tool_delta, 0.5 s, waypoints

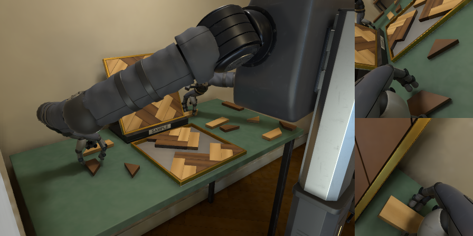R 70 513 1296, 0 100 0, -59 0 81, 46, tips 15 16 124, 24 77 125, 6 78 125, -10 40 66, -21 39 60. L -302 501 797, 0 100 0, -79 0 -62, 51, tips 15 -14 125, 24 -80 125, 7 -80 125, -10 -40 66, -22 -39 59. Base. Camera 1339, 0 39 92, 100 -1 0

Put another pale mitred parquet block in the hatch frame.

R500500509500500500478t502516497i499492499m500492498r500500497l500501497 L500500500500500500501t500500500i500501500r500500500l501500500 B500500500
